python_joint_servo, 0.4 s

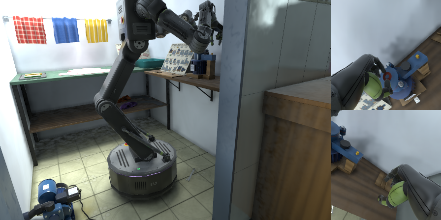R joints 43 34 -28 120 38 -102 35, 485 -184 1019, 0 0 -100, 99 14 0, 28, tips 15 17 124, 16 76 126, 7 44 74, -10 40 66, -22 39 59. L joints 70 29 -65 106 42 -94 63, 529 83 1017, 0 1 -100, -100 0 0, 10, tips 17 -28 107, 18 -64 108, 6 -44 67, -10 -41 59, -21 -40 54. Torso joints 457. Base. Camera -316 -1296 1027, 35 88 -32, 93 -38 -3
right.servo_j([0.749, 0.599, -0.497, 2.096, 0.660, -1.776, 0.607])
right.gripper.move(0.028)
right.move_thumb(0.015, 0.017, 0.124)
right.move_index(0.016, 0.076, 0.126)
right.move_middle(0.007, 0.044, 0.074)
right.move_ring(-0.010, 0.040, 0.066)
right.move_little(-0.022, 0.039, 0.059)
left.servo_j([1.221, 0.499, -1.135, 1.844, 0.726, -1.644, 1.107])
left.gripper.move(0.010)
left.move_thumb(0.017, -0.028, 0.107)
left.move_index(0.018, -0.064, 0.108)
left.move_middle(0.006, -0.044, 0.067)
left.move_ring(-0.010, -0.041, 0.059)
left.move_little(-0.021, -0.040, 0.054)
torso.move(0.457)
base.move(0.000, 0.000, 0.000)

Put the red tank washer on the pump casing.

right.servo_j([0.749, 0.600, -0.496, 2.096, 0.661, -1.775, 0.607])
right.gripper.move(0.027)
left.servo_j([1.247, 0.277, -1.179, 1.625, 0.658, -1.620, 1.113])
left.gripper.move(0.000)
left.move_thumb(0.017, -0.031, 0.106)
left.move_index(0.018, -0.060, 0.107)
left.move_ring(-0.010, -0.041, 0.060)
